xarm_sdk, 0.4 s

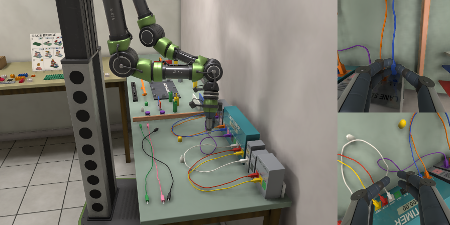R 449 -245 901, 4 24 -97, 16 96 24, 15, tips 0 -16 146, 12 16 146, -12 15 146. L 480 49 837, 1 -20 -98, 0 98 -20, 5, tips 0 12 145, 12 -11 146, -12 -10 147. Base. Camera 306 -1333 1508, -2 90 -44, 100 2 -2
right.set_servo_cartesian([448.7, -244.9, 900.6, 166.0, 0.1, 170.3])
right.set_gripper_position(100)
right.move_thumb(0.0, -16.4, 145.5)
right.move_index(11.5, 15.6, 146.3)
right.move_middle(-11.5, 15.4, 146.5)
left.set_servo_cartesian([480.3, 49.4, 837.3, -168.3, 0.7, -179.7])
left.set_gripper_position(34)
left.move_thumb(0.0, 11.8, 144.6)
left.move_index(11.5, -10.7, 146.4)
left.move_middle(-11.5, -10.0, 146.8)
base.move(0.0, 0.0, 0.0)

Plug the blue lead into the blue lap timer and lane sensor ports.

right.set_servo_cartesian([448.8, -244.7, 900.6, 166.0, 0.1, 170.3])
right.set_gripper_position(101)
right.move_thumb(0.0, -16.6, 145.6)
right.move_index(11.5, 15.8, 146.3)
right.move_middle(-11.5, 15.0, 146.4)
left.set_servo_cartesian([491.7, 50.5, 838.1, -168.2, 0.9, -179.6])
left.set_gripper_position(0)
left.move_thumb(0.0, -3.7, 137.1)
left.move_index(11.5, 2.8, 140.9)
left.move_middle(-11.5, 4.5, 140.3)
